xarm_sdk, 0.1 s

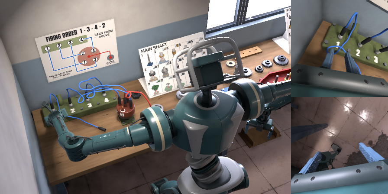R 138 -430 695, 0 0 -100, -70 -71 0, 110. L 556 577 863, 74 1 -67, 12 -98 13, 32. Base. Camera -785 543 2211, 67 -24 -70, -37 -93 -3
right.set_servo_cartesian([137.6, -430.5, 695.0, 179.9, 0.1, -44.4])
right.set_gripper_position(850)
left.set_servo_cartesian([555.7, 576.9, 863.3, 169.3, -47.0, 14.9])
left.set_gripper_position(249)
base.move(0.0, 0.0, 0.0)

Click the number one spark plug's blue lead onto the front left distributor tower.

right.set_servo_cartesian([137.2, -430.6, 695.1, 179.9, 0.1, -44.4])
left.set_servo_cartesian([517.0, 567.9, 865.4, 164.1, -34.5, 22.3])
base.move(-0.2, -0.1, 0.0)
